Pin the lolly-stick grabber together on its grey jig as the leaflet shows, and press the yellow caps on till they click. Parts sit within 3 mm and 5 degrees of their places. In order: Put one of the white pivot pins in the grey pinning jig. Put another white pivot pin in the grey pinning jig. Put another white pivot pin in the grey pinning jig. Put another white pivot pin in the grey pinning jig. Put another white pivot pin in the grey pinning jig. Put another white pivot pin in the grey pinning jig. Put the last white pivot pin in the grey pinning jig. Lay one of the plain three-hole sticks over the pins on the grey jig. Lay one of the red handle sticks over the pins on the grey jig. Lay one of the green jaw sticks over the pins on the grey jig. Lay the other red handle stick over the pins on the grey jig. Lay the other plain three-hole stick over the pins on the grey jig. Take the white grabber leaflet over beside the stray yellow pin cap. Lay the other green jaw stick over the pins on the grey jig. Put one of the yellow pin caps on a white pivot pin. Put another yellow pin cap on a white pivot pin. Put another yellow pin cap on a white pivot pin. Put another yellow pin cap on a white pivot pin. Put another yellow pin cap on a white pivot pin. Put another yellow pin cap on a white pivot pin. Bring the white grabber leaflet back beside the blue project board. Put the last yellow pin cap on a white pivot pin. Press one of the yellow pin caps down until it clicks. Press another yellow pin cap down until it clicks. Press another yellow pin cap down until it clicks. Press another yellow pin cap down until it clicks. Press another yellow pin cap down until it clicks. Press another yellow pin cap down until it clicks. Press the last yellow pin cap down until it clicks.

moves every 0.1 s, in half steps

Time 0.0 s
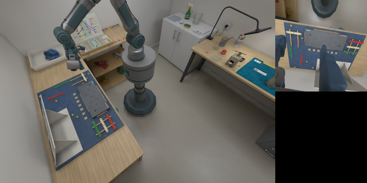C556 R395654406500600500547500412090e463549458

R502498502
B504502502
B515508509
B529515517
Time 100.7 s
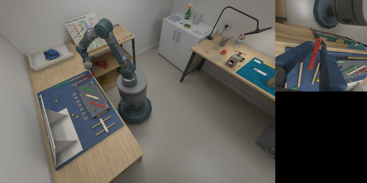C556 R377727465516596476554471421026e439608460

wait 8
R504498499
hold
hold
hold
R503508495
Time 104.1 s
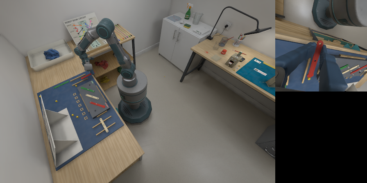C556 R381723453519596478561471427016e444606455

R544484393500462500500
R543492391498462500500
R545496393498462498500
R545496393498464498500
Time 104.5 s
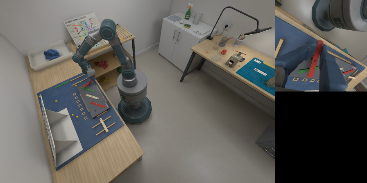C556 R389722432524596485579472446016e450604448

R545494391496464499500
R545494391496464501500
R543494391496464501500
R543496391498464498500
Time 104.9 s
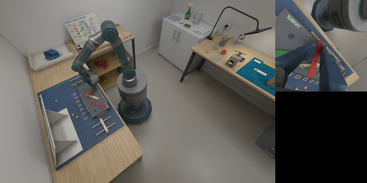C556 R398721410527596491590472468016e453603442

R543496391498464498500
R542496395498464498500
R539496406496466499500
R535498416496470499500
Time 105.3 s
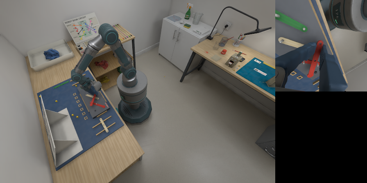C556 R406720389529596498595471491016e452604435

R527502434498476498500
R521506449498482498500
R512508468
R508508483498498500500
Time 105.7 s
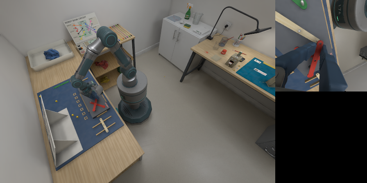C556 R409722380530595501595470501016e450606429

hold
R502502500
hold
R500498502
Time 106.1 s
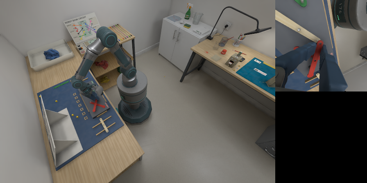C556 R409722379530596500596470501016e450606429

hold
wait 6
R500504500
R500510500500498502500
R500512500
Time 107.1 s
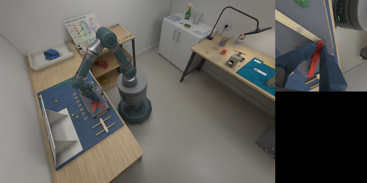C556 R409723379529596501596471502016e450606428

R502512500
R502512502498500500500
R500510502
R500506502
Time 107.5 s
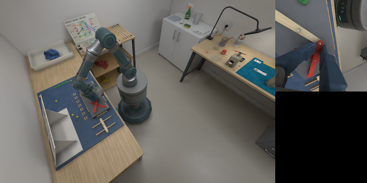C556 R409726379529596500596471502016e449607427

hold
hold
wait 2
R502498502500500500510
R502498502500500500505
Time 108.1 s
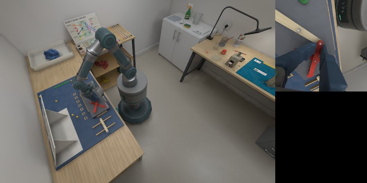C556 R409727379529596500596471502016e448607427

hold
hold
hold
hold
R500486502
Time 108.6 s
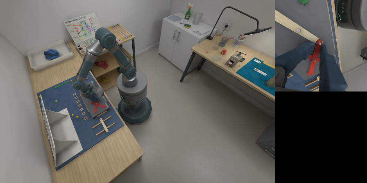C556 R409727379529596500596471502021e448607427

R502474500
R505466491
R513468476500498500505
R523478448500486500500
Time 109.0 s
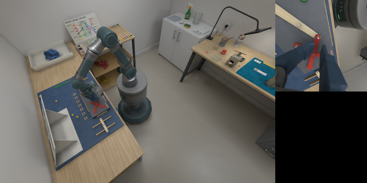C556 R411721376529596500596471503024e451606428

R536488424500472500500
R542498409500464500500
R545500405500466498500
R545502401500468498500
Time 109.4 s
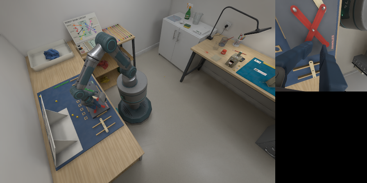C556 R419720357528596508592471525026e450609418

R547502401500468498500
R545502403498468500500
R544502409498470500500
R537502420498472498500
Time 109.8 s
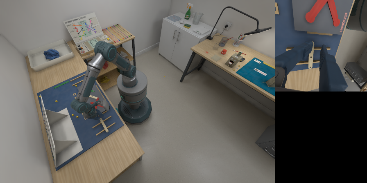C556 R427721337525596515584471545026e450614404

R533502431498474498500
R524504444498480498500
R520508457498488500500
R511510476500494500500
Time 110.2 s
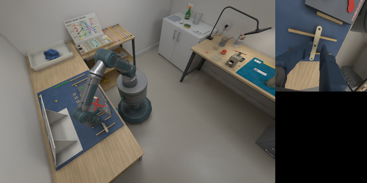C556 R432723326523596517578471556026e451620395

R507508489
R502504498498500498500
hold
hold
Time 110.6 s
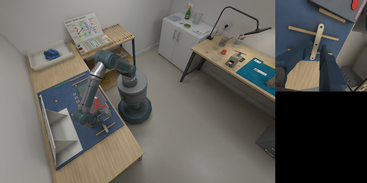C556 R432724325524596517577471556026e450621393

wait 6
R499496504
hold
hold
R501498504
hold
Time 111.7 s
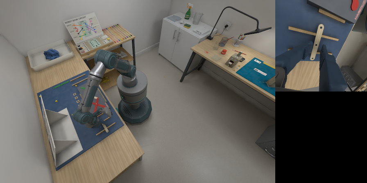C556 R432724325524596517577471556026e450621393

hold
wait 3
R502506502
R502518502500500502500
R502526502
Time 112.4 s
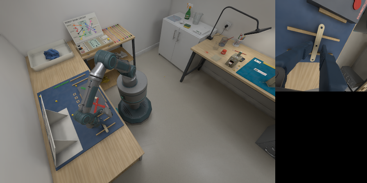C556 R432727325523596517578471556026e450621393

R502526502
R500522502
R500516502500500500500
R500510502
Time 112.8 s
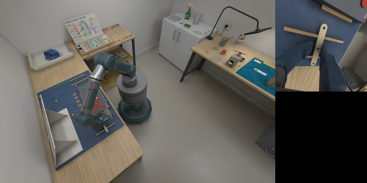C556 R432731325523596518578471556026e450623391

R500506502
hold
hold
R501498504500500500485
hold
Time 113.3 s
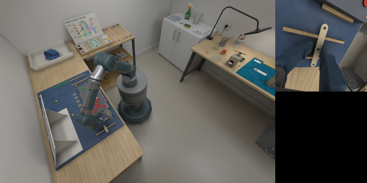C556 R432732325523596518578471556026e449623390

hold
hold
R500496502
hold
R500496502500500500493
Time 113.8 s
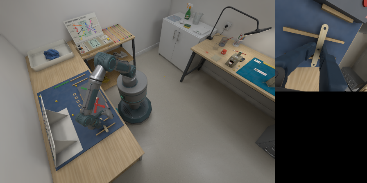C556 R432732325523596518578471556017e449623390

R500498502500500500504
hold
hold
hold
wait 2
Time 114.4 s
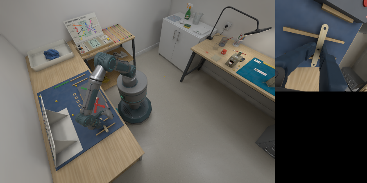C556 R432732325523596518578471556017e449623390

R501484504
R499472508
R486460526500506500500
R472456548500512500500
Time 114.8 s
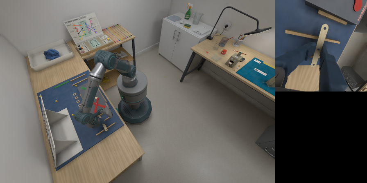C556 R431727328524596517579471554017e450621393

R458464573500520500500
R450478588500524500500
R445488595500526500500
R445490595500526500500
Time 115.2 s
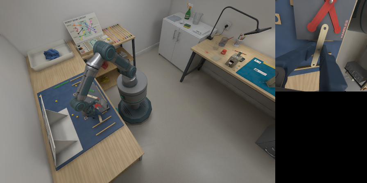C556 R420723346527596512587471540017e448614406

R447490594500526500500
R445492595502524500500
R445492595502524502500
R444492593502524502500
